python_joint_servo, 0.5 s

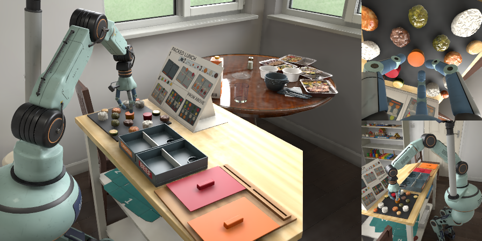R joints -62 38 85 -14 55 -32, 254 493 62, 1 -5 -100, -20 98 -5, 38, tips 0 -46 146, 15 9 147, -15 8 147. Torso joints 205. Base. Camera 196 -1033 752, 18 88 -45, 98 -20 0
arm.servo_j([-1.078, 0.667, 1.476, -0.236, 0.959, -0.561])
arm.gripper.move(0.038)
arm.move_thumb(0.000, -0.046, 0.146)
arm.move_index(0.015, 0.009, 0.147)
arm.move_middle(-0.015, 0.008, 0.147)
torso.move(0.205)
base.move(0.000, 0.000, 0.000)

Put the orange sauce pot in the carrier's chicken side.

arm.servo_j([-1.073, 0.699, 1.480, -0.243, 0.925, -0.555])
arm.move_index(0.014, 0.009, 0.147)
arm.move_middle(-0.015, 0.008, 0.146)
